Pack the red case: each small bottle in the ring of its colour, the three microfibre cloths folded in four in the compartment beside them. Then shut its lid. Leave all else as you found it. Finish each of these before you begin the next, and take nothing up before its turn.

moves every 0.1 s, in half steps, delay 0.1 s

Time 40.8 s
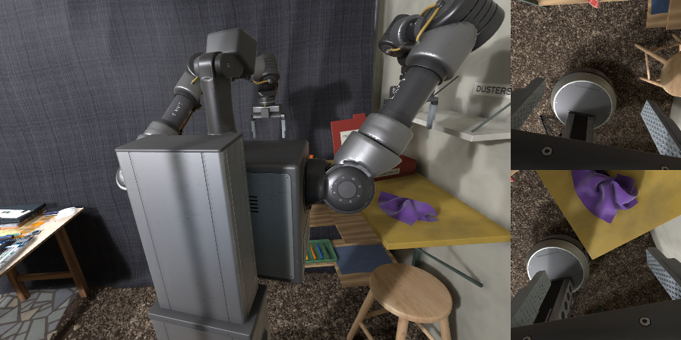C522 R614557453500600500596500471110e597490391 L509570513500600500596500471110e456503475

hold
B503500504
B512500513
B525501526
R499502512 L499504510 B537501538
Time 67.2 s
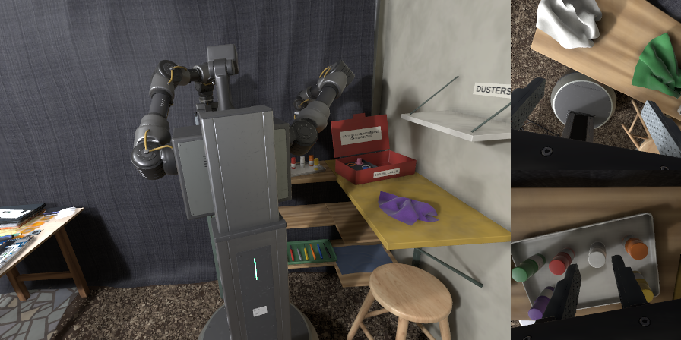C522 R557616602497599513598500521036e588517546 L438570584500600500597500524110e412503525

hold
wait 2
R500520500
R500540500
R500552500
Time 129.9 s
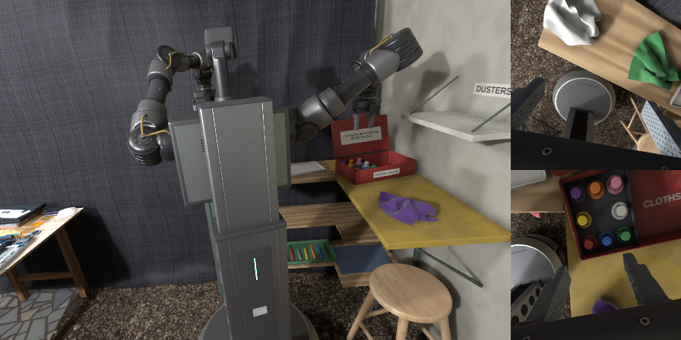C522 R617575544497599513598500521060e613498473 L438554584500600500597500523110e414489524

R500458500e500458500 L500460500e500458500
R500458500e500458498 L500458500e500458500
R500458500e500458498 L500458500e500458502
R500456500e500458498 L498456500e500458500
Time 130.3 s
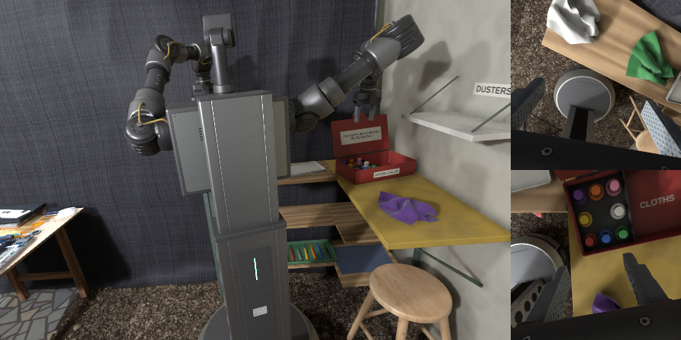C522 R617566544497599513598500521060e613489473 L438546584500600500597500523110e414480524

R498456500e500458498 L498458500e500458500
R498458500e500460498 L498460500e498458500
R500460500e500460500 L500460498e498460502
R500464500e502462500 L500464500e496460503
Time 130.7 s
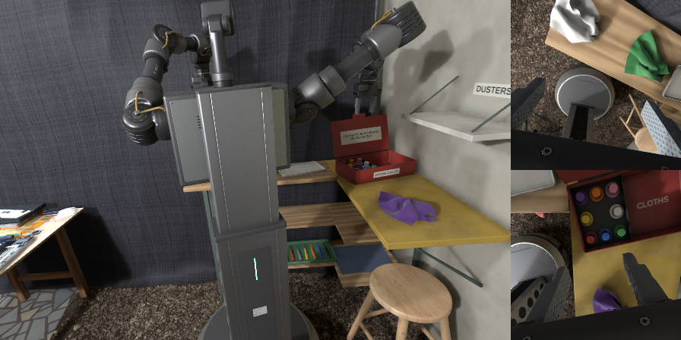C522 R617558544497599513598500521060e613480473 L438537584500600500597500523110e414472524

R500474500e506468501 L500474500e491466505
Re504484498 Le494482503
hold
hold
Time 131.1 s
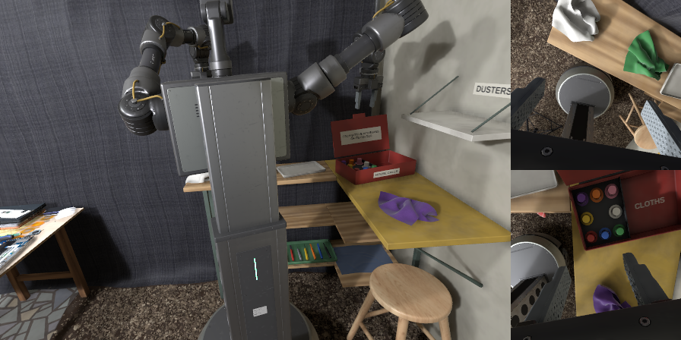C522 R617552544497599513598500521060e614474474 L438532584500600500597500523110e412465525

L500496500
hold
hold
L497504496500506500500
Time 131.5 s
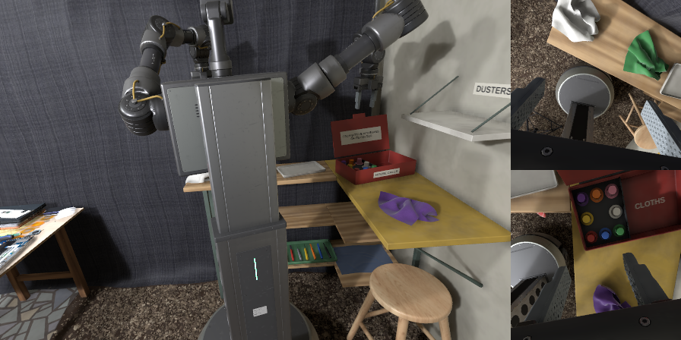C522 R617553544497599513598500521060e613474474 L438532584500600500597500523110e412465525

L495508491500514500493
L490514485500524500500
L488518478500530500488e461488489
L487520476500534500500
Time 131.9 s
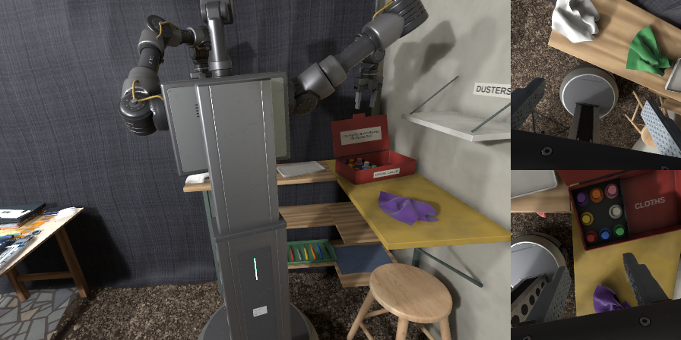C522 R617553544497599513598500521060e613474474 L437534583500600500599500515106e409465524

L487520476500534500496
L487520478500534500500
L487520478500534500495
L488520478500534500500
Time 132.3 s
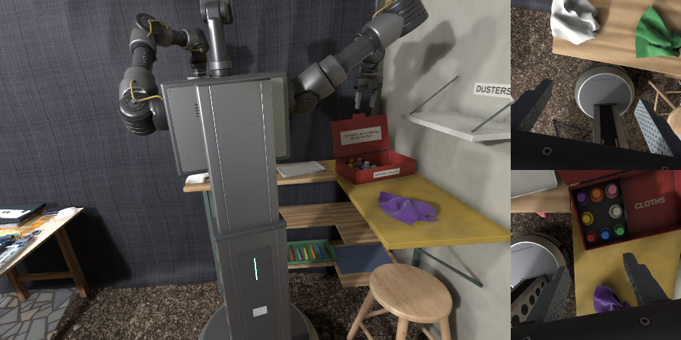C522 R617553544497599513598500521060e613474474 L434538578500600500600500491094e401463522

L487520476498534500496
L487520476498534500500
L487520476500534500495
L488520478500534500500
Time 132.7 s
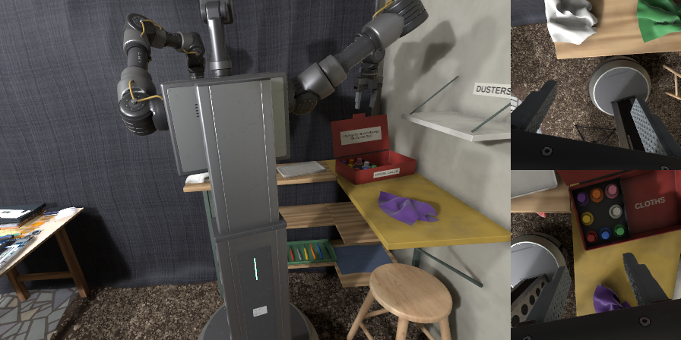C522 R617553544497599513598500521060e613474474 L432542573500600500594500467085e395463521

L487520478500534500495e477494489
L487520478500532500500
L487520478500532500496
L487520478500534500500
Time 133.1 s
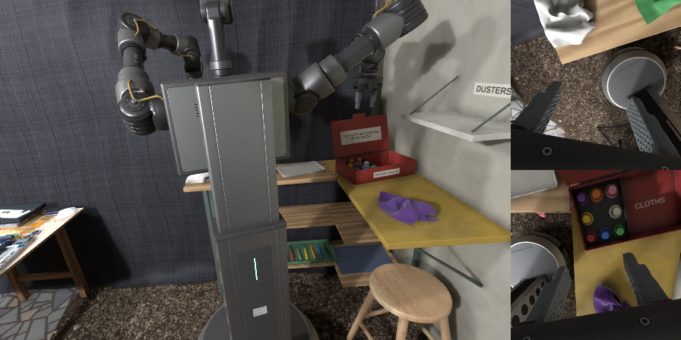C522 R617553544497599513598500521060e613474474 L429547569500600500584500445075e390462519

L487520478500534500495
L488520478498534500500
L488520478498534500495
L487520476500534500500
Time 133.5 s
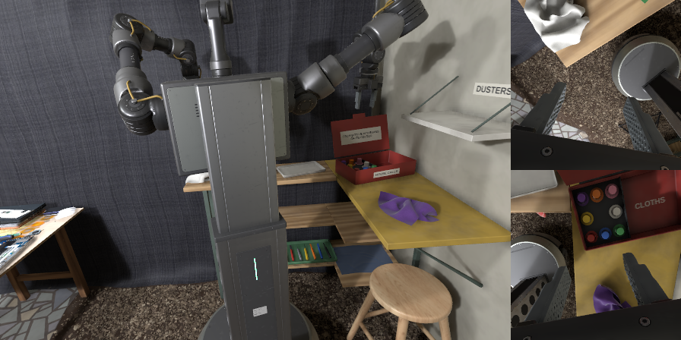C522 R617553544497599513598500521060e614474474 L427551565500600500568500427066e385463518

L487522476500534500496e483498490
L487520476500534500500e485498490
L487520478500534500495e485498494
L488520478500532500500e482500496
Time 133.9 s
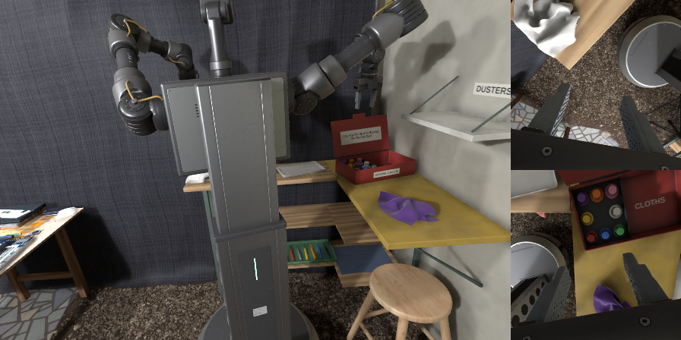C522 R617553544497599513598500521060e613474474 L424555560500600500548500412057e382463517

L488520478500532500500e484502496
L490516483500526500500e487504494
L492512487500520500500e490502497
L495506493500512500500e496500500
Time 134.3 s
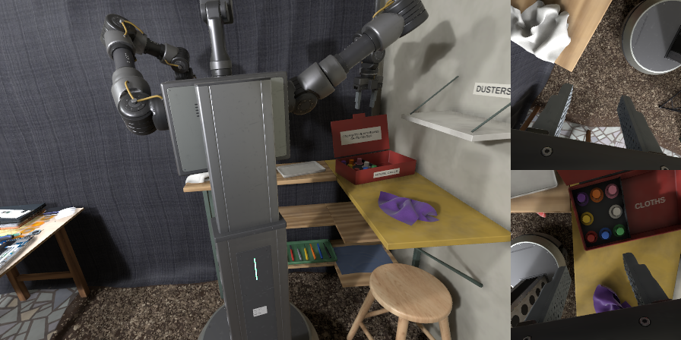C522 R617553544497599513598500521060e614474474 L422559556500600500528500404052e379463516

L498502498500504500497
L500500500500500500497
L500500500500500500497
hold
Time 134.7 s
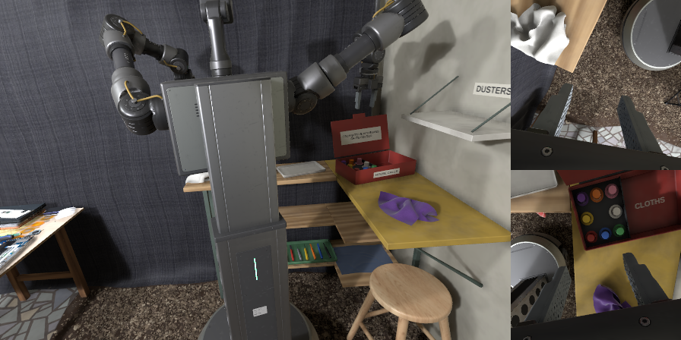C522 R617553544497599513598500521060e614474474 L422560555500600500523500403049e378463516

hold
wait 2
R500502502502500502500
R497508506504500502500
R495514511506500503500e516526500
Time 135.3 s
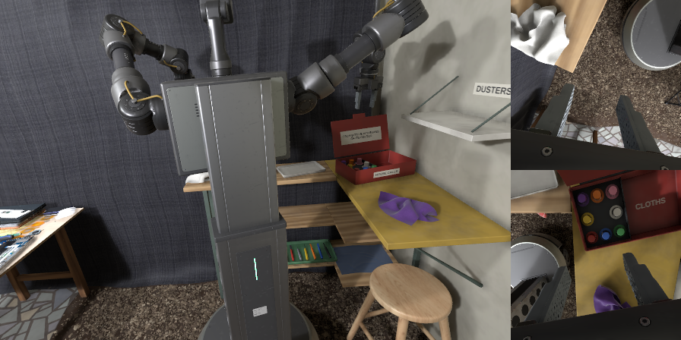C522 R617553545496599514598501521060e614474473 L422560555500600500523500403049e378463516

R492520517505498505500e522536503
R491524525507498505500e528546505
R486530533511498507500e530554506
R479532540513498508500e533562510
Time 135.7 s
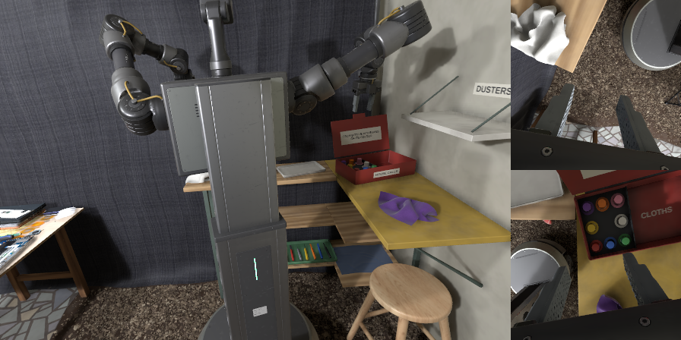C522 R615557549493598518598503522060e618481474 L422560555500600500523500403049e378463516

R472534547515496508500e532568516
R465532556517494508500e533578526
R456530567517492508500e532584536
R446522578519492508500e528588550 L500500500
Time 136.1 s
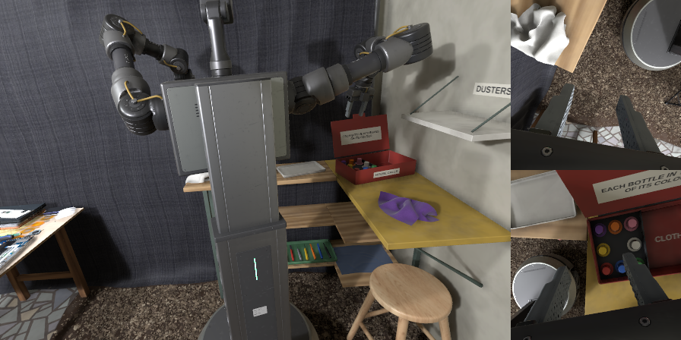C522 R609564559487595529597506525060e624495477 L422560555500600500523500403049e378463516

R437514587521490507500e521584563
R422504595525488507500e513582572
R403496599525484507500e506580587
R383488599523478509500e496570602
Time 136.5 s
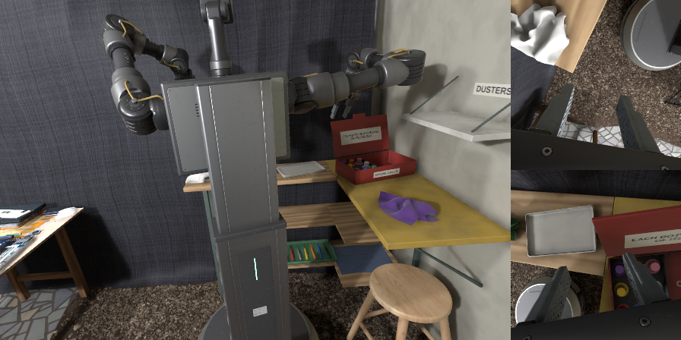C522 R595566577479588542594507534060e629512490 L422560555500600500523500403049e378463516

R358486592519468512500e482556619
R336486577512462514500e469542627
R320486557507456511500e456524632 Le500498500
R312484536503450508500e444508630
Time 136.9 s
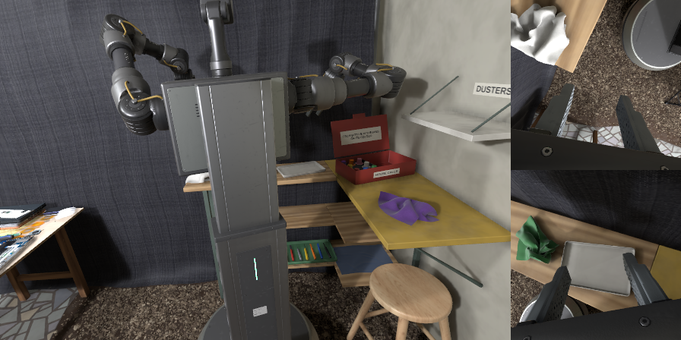C522 R565564594462581544583509555060e625525513 L422560555500600500523500403049e378463516

R307482515499444506500e432488629
R311486493496442502500e419474623
R322484476497442496500e412460614
R337482464497444492500e403450603
